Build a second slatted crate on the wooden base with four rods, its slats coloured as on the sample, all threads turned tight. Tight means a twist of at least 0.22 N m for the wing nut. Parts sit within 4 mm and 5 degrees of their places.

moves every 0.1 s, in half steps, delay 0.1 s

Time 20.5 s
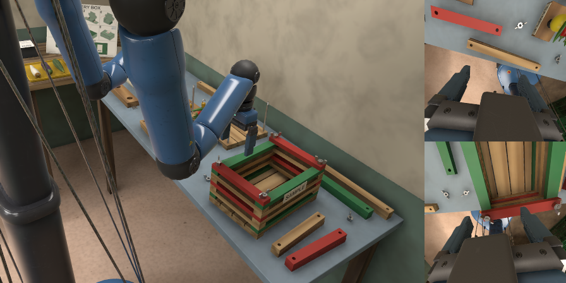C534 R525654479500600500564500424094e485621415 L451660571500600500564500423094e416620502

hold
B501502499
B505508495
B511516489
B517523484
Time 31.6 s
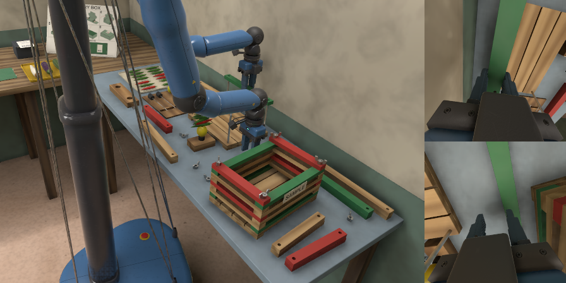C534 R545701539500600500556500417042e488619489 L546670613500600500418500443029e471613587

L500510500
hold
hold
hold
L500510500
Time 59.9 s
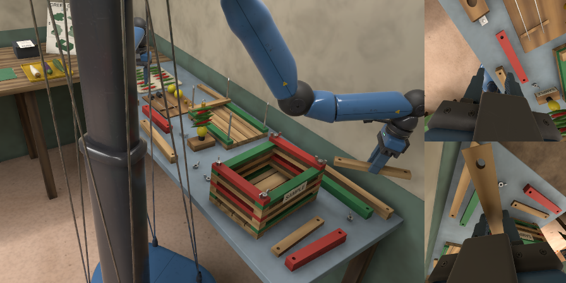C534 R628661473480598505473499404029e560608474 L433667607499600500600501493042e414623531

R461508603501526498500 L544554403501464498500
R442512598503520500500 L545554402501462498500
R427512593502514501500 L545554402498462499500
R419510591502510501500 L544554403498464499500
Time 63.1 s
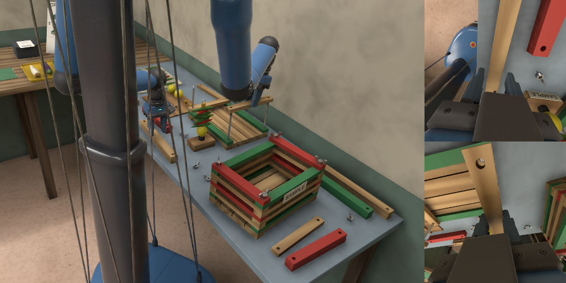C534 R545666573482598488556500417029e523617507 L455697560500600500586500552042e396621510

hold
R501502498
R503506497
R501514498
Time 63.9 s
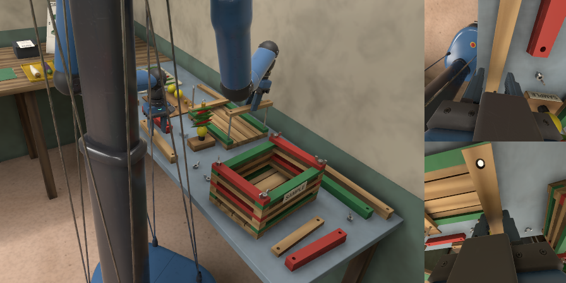C534 R546671572482598488556500417029e523617507 L455697561500600500586500552042e396621510

hold
hold
R500508500 L500504500
R500522500 L500512500
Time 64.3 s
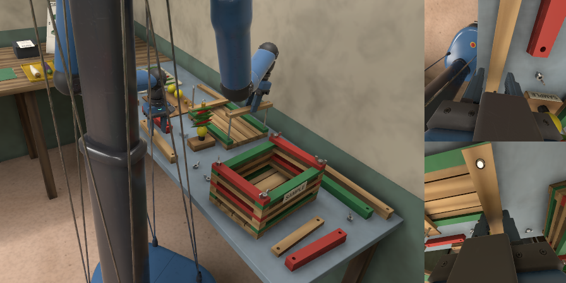C534 R546672572482598488556500417029e523617507 L455697561500600500586500552042e396621510

R500540500 L501524498
R500554500 L501530498
R500562500 L502524501
R500564500 L502516501501500498460
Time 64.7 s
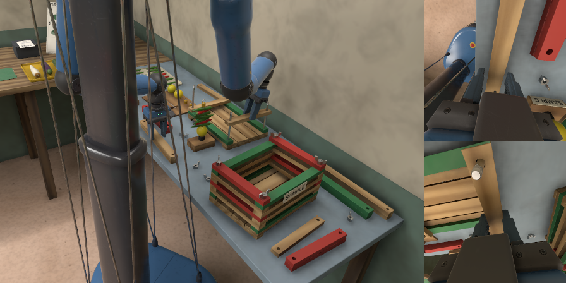C534 R546682572482598488556500417029e523617507 L455703560500600500586500552042e397621510

R500564500 L500508500500500500460
R500558500 L498504499500500500460
R500542500 L500502500500500500463
R500526500501500498513
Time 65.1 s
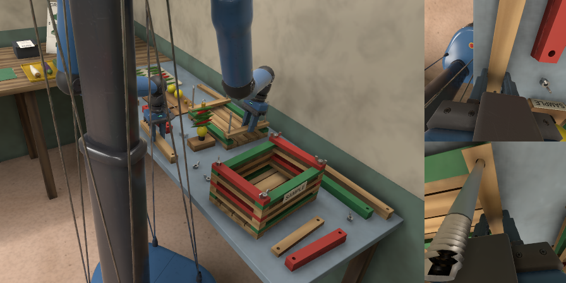C534 R546696572482598488556500417029e524616509 L455704561500600500586500552029e398621511

R500514500
hold
hold
R500500500
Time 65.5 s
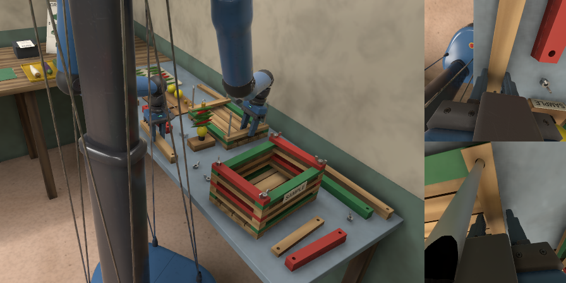C534 R546699572482598488556500417042e525615510 L455704561500600500586500552029e398621511

hold
hold
R500494500 L498486499
R500488500 L502468501
R501478498 L510442506500510500500
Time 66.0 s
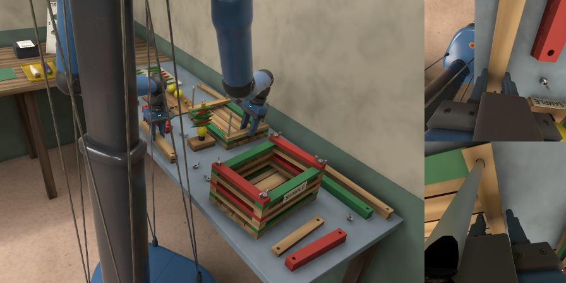C534 R546698572483598488556500417042e525616510 L455702560500600500586500552029e397621511

R501468498 L522420514500522500500
R507450498501500496500 L536406526500538500500
R515434497505500491500 L551400536500554500500
R522418496508500488500 L563402544500566500500
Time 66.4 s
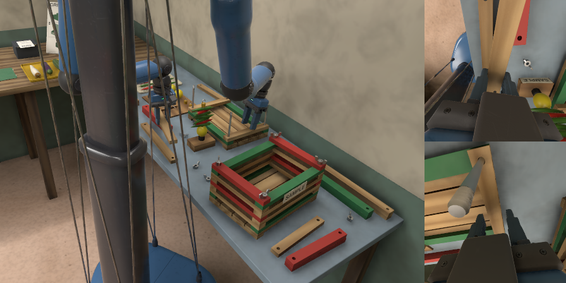C534 R547688572485598489556500417042e524617507 L461684565500600500595500531029e399622512

R528408495509502487500 L570410547499574502500
R531410495510502485500 L571424546499580502500
R528420495509502487500 L573442544500584500500
R521442494506500490500 L570460542500586500500
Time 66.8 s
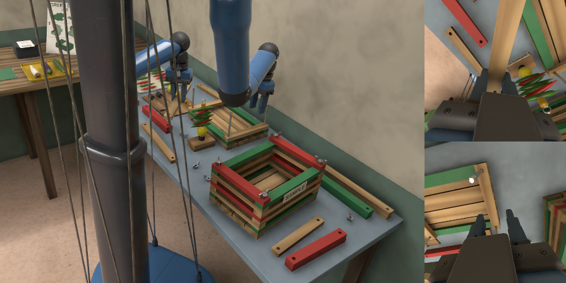C534 R553669571495600497555500417042e521619501 L477665575500600500596500473029e414623525

R513462498504500493500 L565474538500586500500
R507482498 L559482533501588498500
L556484527501588498500
L550486522500588500500
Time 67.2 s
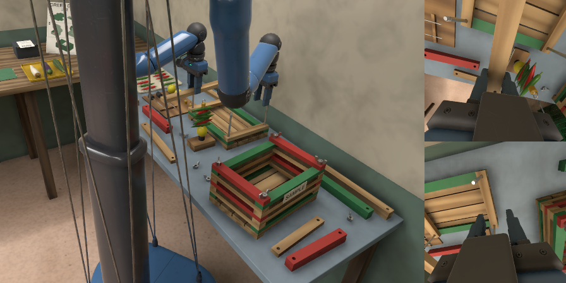C534 R555662571500600500555500417042e521619500 L491660583500600500558500419029e428621536

L544486517500588500500
L538486511501588498500
L533486508501588498500
L527490502500588500500
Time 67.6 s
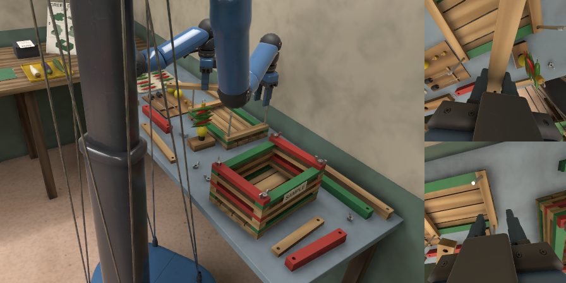C534 R555662571500600500555500417042e521619500 L500657587500600500494500400029e437618541

L524494500500586500500
L520504499501582498500
L515514497500574500500
L511528496500558500500
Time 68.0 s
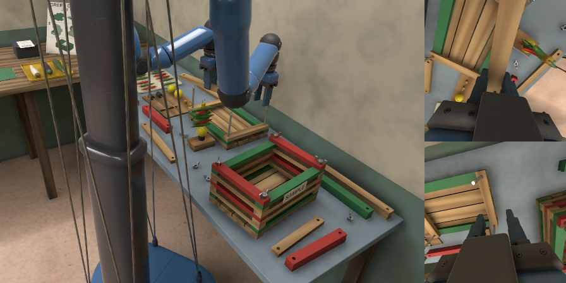C534 R555662571500600500555500417042e521619500 L506657587500600500435500424029e441617543

L507536498500538500500
L503536500501520498500
L501528498501508498500
L498516499
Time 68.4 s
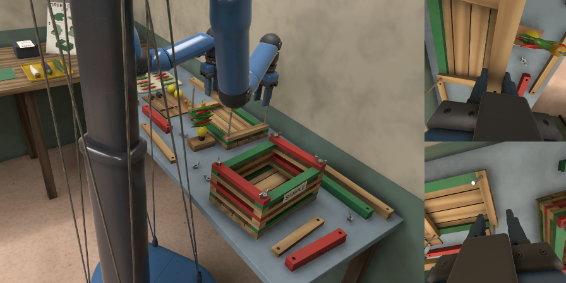C534 R555662571500600500555500417042e521619500 L507665587500600500418500443029e441617543

L498504499
hold
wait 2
L500502500
L500506500
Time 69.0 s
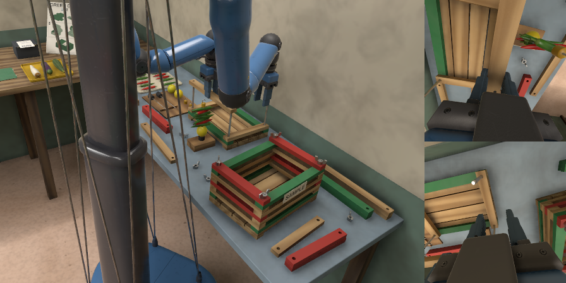C534 R555662571500600500555500417042e521619500 L507666587500600500417501444029e441617542

L501508498
L501508498
L500510500
L498510499
